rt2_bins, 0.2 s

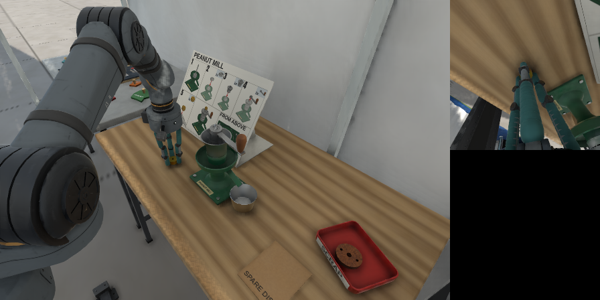R 521 276 18, 0 1 -100, 99 11 0, 29. Base. Camera 252 -338 573, 49 60 -63, 77 -64 -1

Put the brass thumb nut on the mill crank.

0 128 127 148 128 128 137 212 128 128 128
